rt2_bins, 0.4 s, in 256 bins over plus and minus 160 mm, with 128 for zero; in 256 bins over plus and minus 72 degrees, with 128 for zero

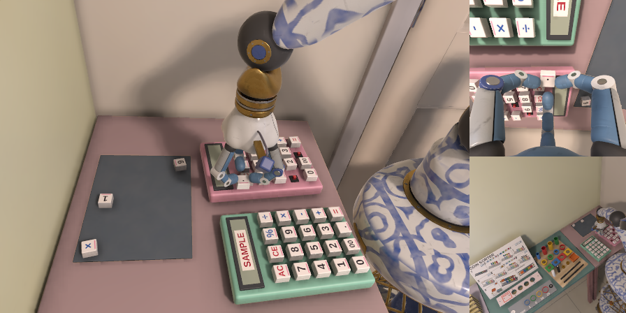R 451 -41 66, 0 0 -100, 90 -44 0, 22, tips 0 -20 132, 17 11 133, -15 9 132. Base. Camera 561 385 505, -16 -73 -67, -99 11 11

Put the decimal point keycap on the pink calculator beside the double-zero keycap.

0 85 96 128 128 128 195 221 128 128 128 128 128 128 128 128 128 128 128 128
